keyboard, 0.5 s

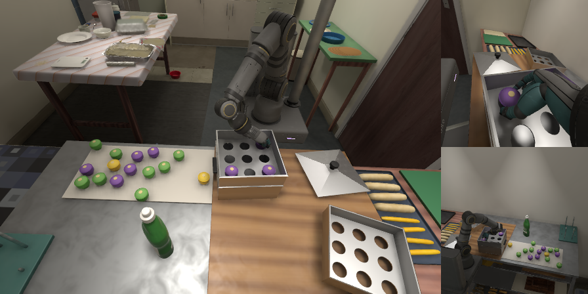R 183 549 545, 34 87 37, 73 0 -68, 27, tips 13 11 104, 12 65 105, 5 37 55. Base. Camera 1554, 3 73 68, 100 -4 0

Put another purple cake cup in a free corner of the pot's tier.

> f4 z6 thumb 0 -11 1 index 0 12 1
